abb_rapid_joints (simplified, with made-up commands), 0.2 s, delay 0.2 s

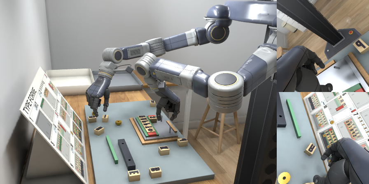R joints 22 73 -78 55 78 -55 -16, 652 -75 87, -2 -2 -100, 71 70 -3, 24, tips 15 20 124, 15 74 125, 7 43 74, -10 40 66, -21 39 60. L joints 15 71 -82 74 99 -103 -120, 409 30 84, 11 -10 -99, 99 2 11, 24, tips 15 -20 125, 15 -74 125, 6 -43 74, -10 -40 65, -22 -39 58. Torso joints 587. Base. Camera 756 858 518, -25 -90 -35, -97 26 3
T_ROB_R: MoveAbsJ [21.9,72.8,-78.1,55.3,78.4,-55.2,-16.0], v10, fine, tool0;
T_ROB_R: g_MoveTo 23.7;
T_ROB_R: Set_thumb [14.8,19.9,123.9];
T_ROB_R: Set_index [15.2,74.0,125.0];
T_ROB_R: Set_middle [6.7,43.4,73.8];
T_ROB_R: Set_ring [-9.6,40.2,65.7];
T_ROB_R: Set_little [-21.4,39.1,59.7];
T_ROB_L: MoveAbsJ [14.7,71.2,-82.1,73.8,98.8,-103.0,-119.5], v10, fine, tool0;
T_ROB_L: g_MoveTo 23.8;
T_ROB_L: Set_thumb [14.7,-19.6,124.6];
T_ROB_L: Set_index [15.3,-73.7,125.5];
T_ROB_L: Set_middle [6.3,-43.3,73.6];
T_ROB_L: Set_ring [-9.6,-40.0,65.5];
T_ROB_L: Set_little [-21.5,-39.0,57.6];
Set_torso [586.5];
Set_base [0.0,0.0,0.0];

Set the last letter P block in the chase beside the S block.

T_ROB_R: MoveAbsJ [5.4,76.7,-78.1,38.2,78.1,-57.6,-11.3], v400, fine, tool0;
T_ROB_R: g_MoveTo 23.8;
T_ROB_R: Set_thumb [15.2,19.5,124.3];
T_ROB_R: Set_middle [6.7,43.4,74.0];
T_ROB_R: Set_ring [-9.7,40.2,65.5];
T_ROB_R: Set_little [-21.3,39.1,59.0];
T_ROB_L: MoveAbsJ [30.8,75.4,-94.1,74.3,115.0,-104.7,-134.6], v400, fine, tool0;
T_ROB_L: g_MoveTo 24.2;
T_ROB_L: Set_thumb [14.8,-19.4,124.6];
T_ROB_L: Set_index [15.3,-73.4,125.5];
T_ROB_L: Set_middle [6.3,-43.5,73.7];
T_ROB_L: Set_ring [-9.7,-39.8,66.2];
T_ROB_L: Set_little [-21.5,-39.0,59.5];
Set_base [-0.1,0.1,0.0];
